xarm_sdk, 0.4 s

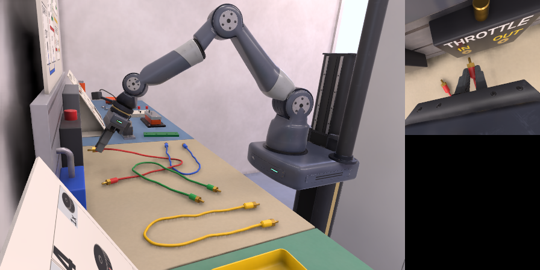R 700 -129 928, 50 0 -87, 0 -100 0, 14. Base. Camera 755 705 1209, -42 -86 -27, -90 42 7
arm.set_servo_cartesian([699.6, -129.2, 928.4, -180.0, -29.9, -0.1])
arm.set_gripper_position(110)
base.move(0.0, 0.0, 0.0)

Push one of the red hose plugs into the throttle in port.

arm.set_servo_cartesian([710.5, -128.7, 928.5, -179.9, -29.9, -0.1])
arm.set_gripper_position(0)
base.move(0.1, 0.0, 0.0)
